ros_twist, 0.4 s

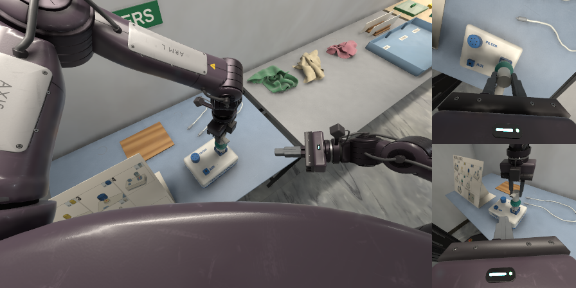R 345 -206 1055, 21 87 -45, 97 -23 0, 0. L 448 -28 990, 2 3 -100, 82 -57 0, 30. Base. Camera 119 -5 1527, 48 -1 -88, -2 -100 0

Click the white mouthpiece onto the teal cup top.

right_twist: {linear: {x: -0.001, y: 0.000, z: 0.000}, angular: {x: 0.00, y: 0.00, z: 0.00}}
right_gripper: {position: 0.000}
left_twist: {linear: {x: -0.002, y: -0.001, z: -0.056}, angular: {x: 0.00, y: 0.00, z: 0.00}}
left_gripper: {position: 0.000}
cmd_vel: {linear: {x: 0.000, y: 0.000}, angular: {z: 0.000}}
